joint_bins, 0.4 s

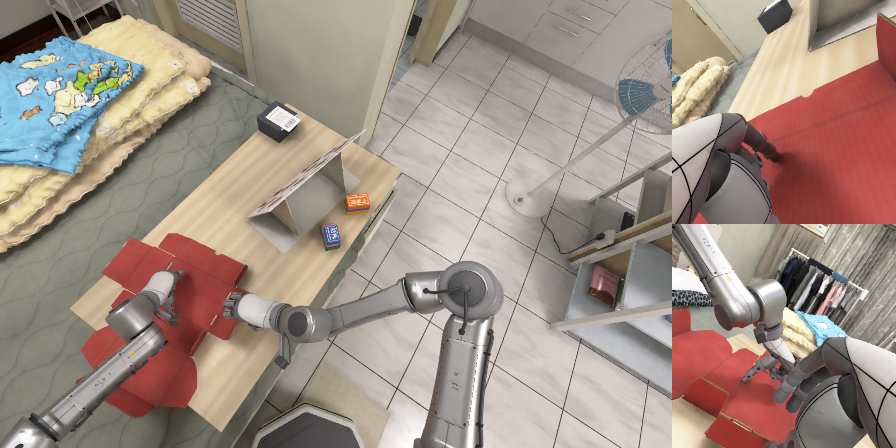R joints 99 64 -118 126 -2 -26 115, 577 -56 277, 16 29 -94, 75 58 31, 38, tips 14 24 134, 25 78 135, 6 77 135, -11 77 131. L joints 79 43 -96 85 57 -33 50, 770 99 127, 1 0 -100, -86 50 -1, 72, tips 9 10 132, 16 -109 135, 7 -47 80, -11 -44 71. Torso joints 632. Base. Camera 397 -134 1140, 33 -28 -90, -45 -88 11

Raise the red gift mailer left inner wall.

128 128 128 128 128 128 128 71 128 134 127 128 124 127 128 126 128 128 128 128 128 128 128 128 128 128 128 140 128 128 128 128 128 128 128 128 128 128 128 128 128 128 128 128
